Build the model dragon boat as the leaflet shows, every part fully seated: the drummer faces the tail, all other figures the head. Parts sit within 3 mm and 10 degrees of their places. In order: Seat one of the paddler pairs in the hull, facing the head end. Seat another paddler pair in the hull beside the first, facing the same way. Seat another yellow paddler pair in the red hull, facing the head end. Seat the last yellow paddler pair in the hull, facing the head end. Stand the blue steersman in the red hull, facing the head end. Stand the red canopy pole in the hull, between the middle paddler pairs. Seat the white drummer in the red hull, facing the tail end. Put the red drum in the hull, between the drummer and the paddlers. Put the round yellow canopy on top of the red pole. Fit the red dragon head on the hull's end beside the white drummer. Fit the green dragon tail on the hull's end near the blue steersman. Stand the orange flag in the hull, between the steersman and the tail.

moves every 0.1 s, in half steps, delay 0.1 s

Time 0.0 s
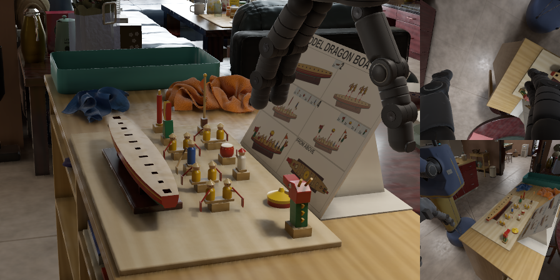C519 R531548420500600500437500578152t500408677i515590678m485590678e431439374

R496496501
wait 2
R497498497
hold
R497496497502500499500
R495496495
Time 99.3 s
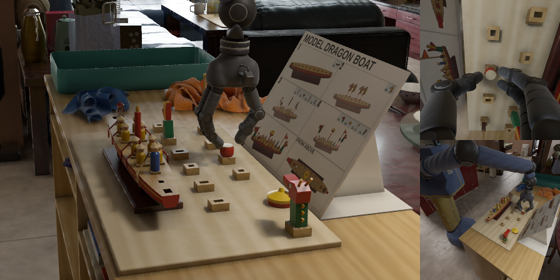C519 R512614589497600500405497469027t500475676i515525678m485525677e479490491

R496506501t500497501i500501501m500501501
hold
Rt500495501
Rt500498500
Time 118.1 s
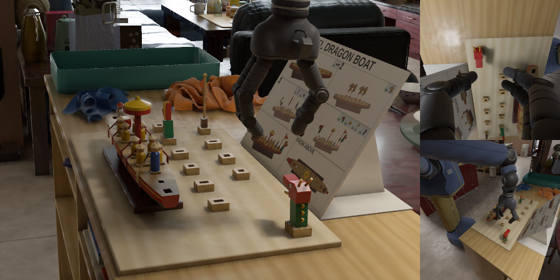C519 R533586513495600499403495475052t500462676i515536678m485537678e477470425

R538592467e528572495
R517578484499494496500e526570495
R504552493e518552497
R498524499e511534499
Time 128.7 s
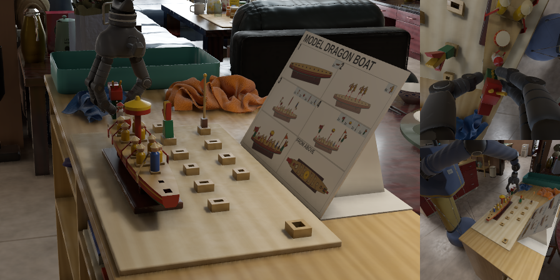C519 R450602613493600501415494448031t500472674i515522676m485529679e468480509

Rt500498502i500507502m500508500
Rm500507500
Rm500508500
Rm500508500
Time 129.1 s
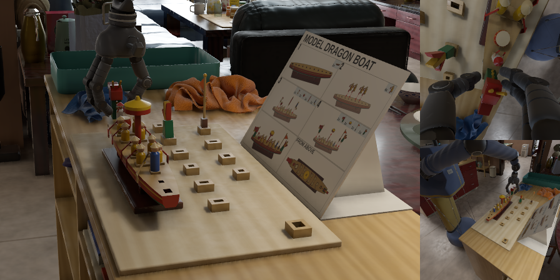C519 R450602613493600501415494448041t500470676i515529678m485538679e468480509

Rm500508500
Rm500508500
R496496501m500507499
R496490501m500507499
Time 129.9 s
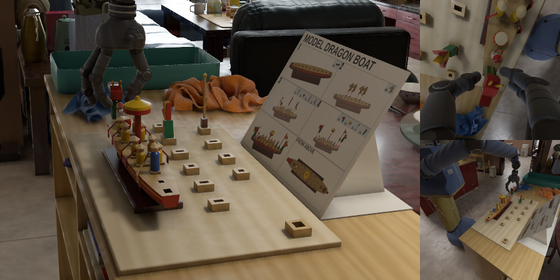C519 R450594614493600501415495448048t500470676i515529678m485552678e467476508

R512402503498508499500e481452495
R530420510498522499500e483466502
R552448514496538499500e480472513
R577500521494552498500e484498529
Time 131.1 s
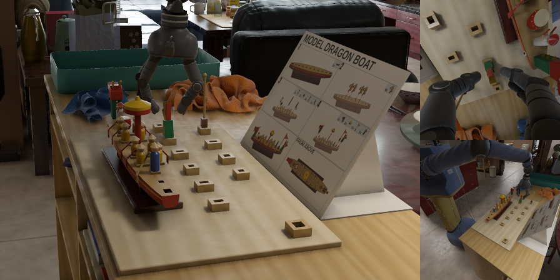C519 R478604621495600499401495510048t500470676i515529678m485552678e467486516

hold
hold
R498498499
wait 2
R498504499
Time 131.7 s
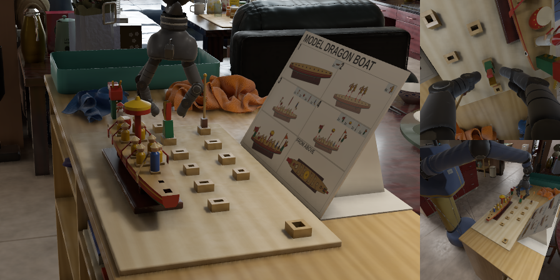C519 R478605621495600500401495509048t500470676i515529678m485552678e467486516

R498514499
R499532498
R499546498501500498500
R498540499
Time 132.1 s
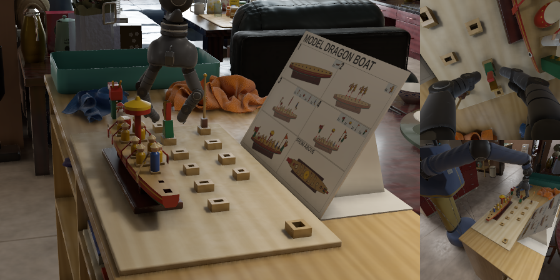C519 R478612620496600500401496509048t500470676i515529678m485552678e468491516

R498522499
R496506499
hold
hold
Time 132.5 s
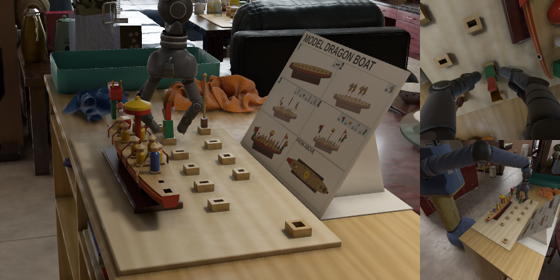C519 R478615620496600500401496509048t500470676i515529678m485552678e469493516

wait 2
R498498501
hold
R500498500
R500498500
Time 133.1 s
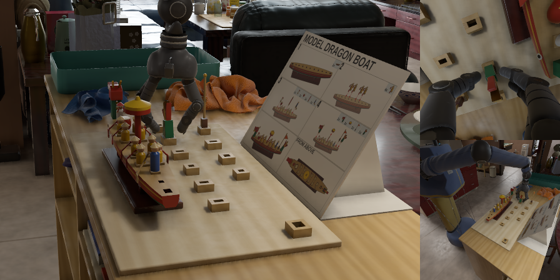C519 R478615620496600500401496509048t500470676i515529678m485552678e468493517

hold
hold
Rt500507501i500495501
Ri500493499
Rt500508500i500492499
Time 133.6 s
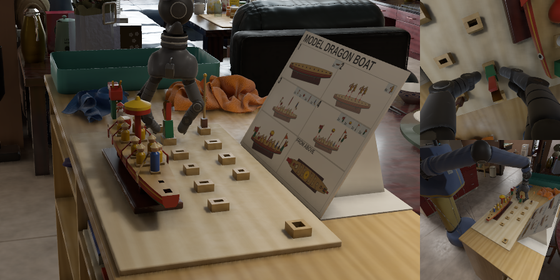C519 R479615620496600500401496509044t500473677i515527679m485552678e468493517

Rt500505499i500492498
Ri500493499
Ri500493499
Rt500501500i500493499
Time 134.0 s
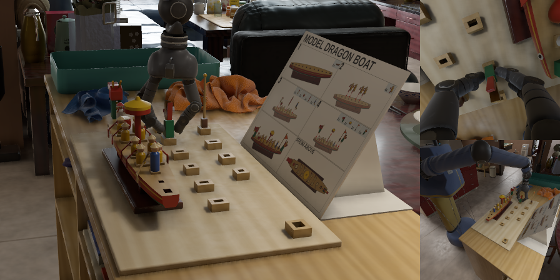C519 R479615620496600500401496509033t500479676i515518677m485552678e468493517

Ri500493498
Rt500502500i500493498
Rt500504500
Rt500505500
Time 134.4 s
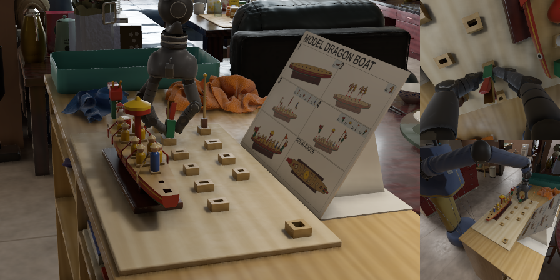C519 R478615621496600500401496510032t500479677i515515677m485552678e468493517

Rt500506499
Rt500506498
R496492499
R496480499e493492509
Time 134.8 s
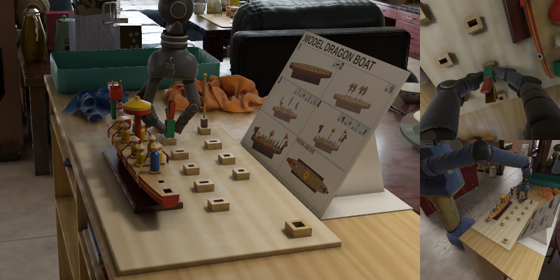C519 R479615620496600500401496510031t500480677i515516677m485552678e468493516

R498454499500498500500e491476504
R497428497500496500500e490464497
R498406485500488500500e490444483
R498396468500474500500
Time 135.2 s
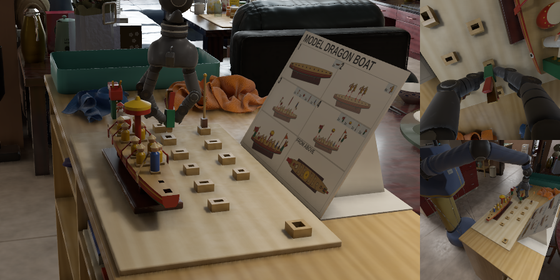C519 R479604620496600500400496507031t500481677i515516677m485552678e467483514

R499390444502454499500
R501394421502436499500
R503412405502424499500
R504434402500418500500e497428414
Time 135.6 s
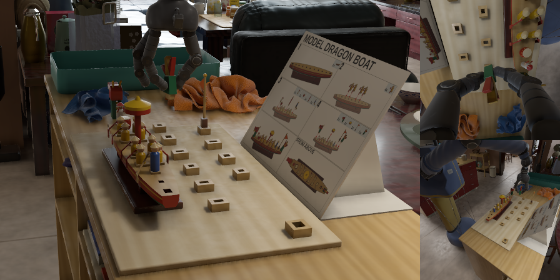C519 R479582606498600501405498470031t500481677i515516677m485552678e467465496

R503460399500416500500e496440416
R503480399501416498500e505462412
R501494397501416498500e522494406
R504498395500418500500
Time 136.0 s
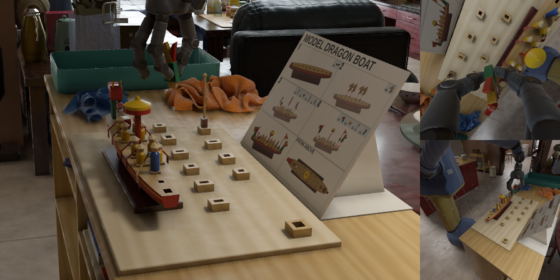C519 R481575584499600501440500420031t500481677i515516677m485552678e469456476

R503498397500418500500e515498407
R501496399501416498500e518510405
R501498399499416498500
R503498399499416498500
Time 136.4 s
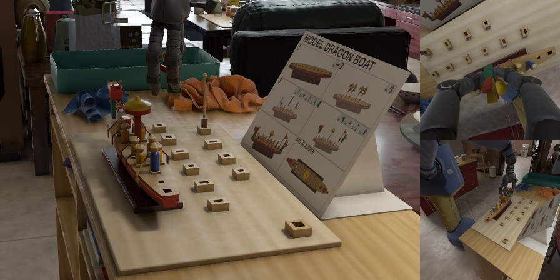C519 R482575562500600501498501400031t500481677i515516677m485552678e471455454

R503496399499416498500
R501496399499416498500e488488408
R501496397498416499500e486490409
R503498397498416499500e486498409
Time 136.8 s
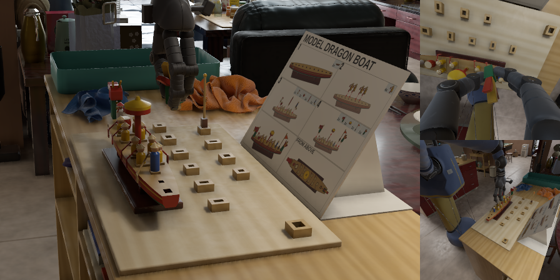C519 R483575540502600501557500418031t500481677i515516677m485552678e469453433

R505508400499418498500e488506409
R504524404497420497500e495522414
R501548415497428497500e517564417
R499572429497442497500e533600426
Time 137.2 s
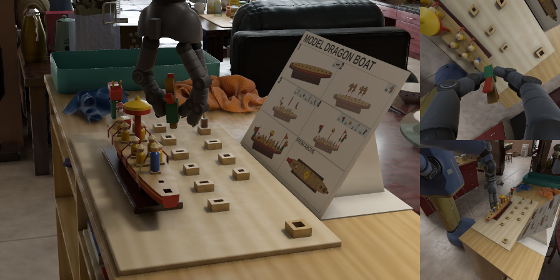C519 R485579519503600502593498464031t500481677i515516677m485552678e468458413

R501582452498462499500e537604450
R499574475498478499500e532590474
R496548491498490499500e522556489
R494524498
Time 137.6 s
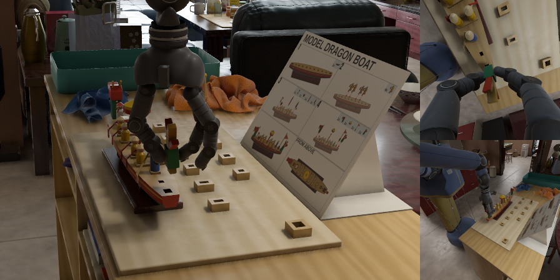C519 R485596510503600501599497489031t500481677i515516677m485552678e474476406

R496506501
hold
hold
hold
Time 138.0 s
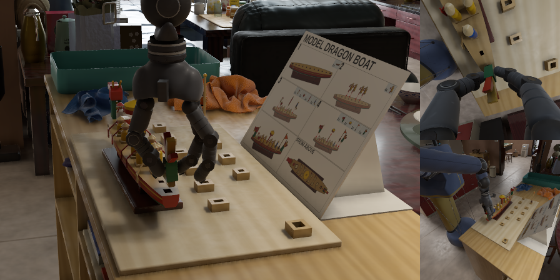C519 R485598509503600501599497490031t500481677i515516677m485552678e475477406

hold
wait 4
R496496499
hold
hold
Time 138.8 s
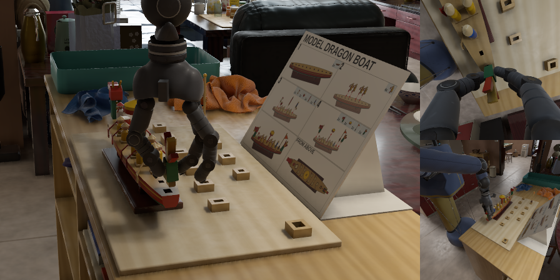C519 R485598509503600501599497490031t500481677i515516677m485552678e475477406

hold
hold
R496498499499498504500
R494500498496498507500
R494502498496498507500
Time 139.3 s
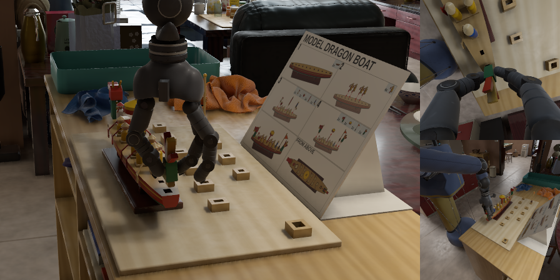C519 R485598509501600500600499491031t500481677i515516677m485552678e475477407

R496504499496498505500
R496504499
R496506501500500500500
R496508501
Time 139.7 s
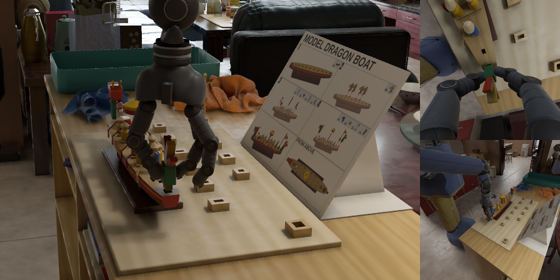C519 R485600509498600499600502491031t500481677i515516677m485552678e475477408

R496508499
R498508499
R498506501
R498506501
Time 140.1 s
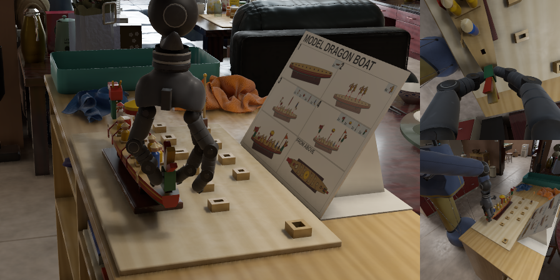C519 R485602509498600499600502491031t500481677i515516677m485552678e476478409

R496506501
R496508499
R498506499
R498496499
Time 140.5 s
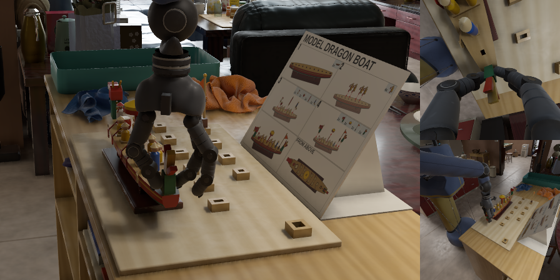C519 R485604509498600499600502491030t500481677i515516677m485552678e476479409

hold
hold
hold
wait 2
Rt500493500i500505500
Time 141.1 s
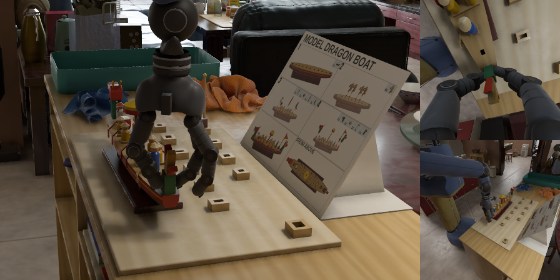C519 R485603509498600499600502491031t500481677i515516677m485552678e476479409

Rt500494499i500504499
Rt500495498i500504499
Rt500495499i500506500
Rt500497500i500505501
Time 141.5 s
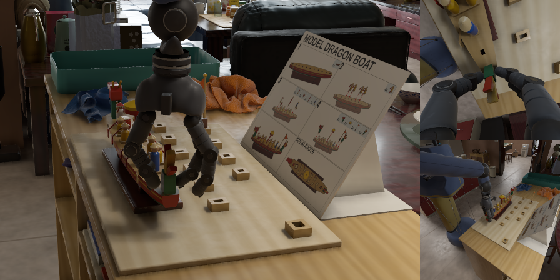C519 R485603509498600499600502491038t500475676i515520676m485552678e476479409

Rt500499501
Rt500501501i500502501
Ri500501501
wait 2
R496490501
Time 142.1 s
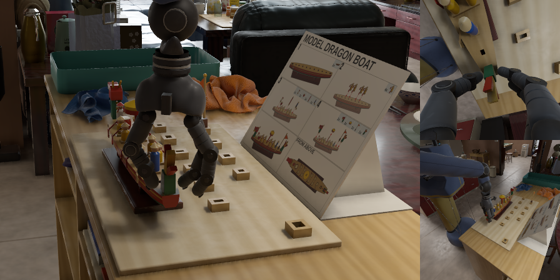C519 R485603509498600499600502491042t500474677i515525678m485552678e476479409

R496478501
R498454501
R498432501
R496422505500504500500e485470494
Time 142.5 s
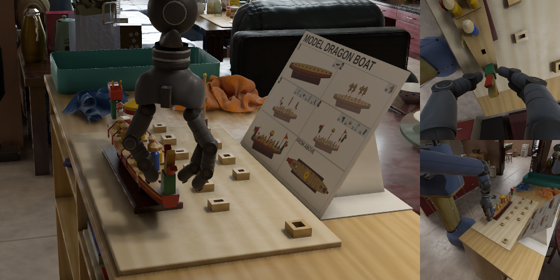C519 R485597509498600499600502491042t500474677i515525678m485552678e475476407

R498428514499510502500e488468505
R503452536498526501500
R506476562498542499500
R509492588498560499500
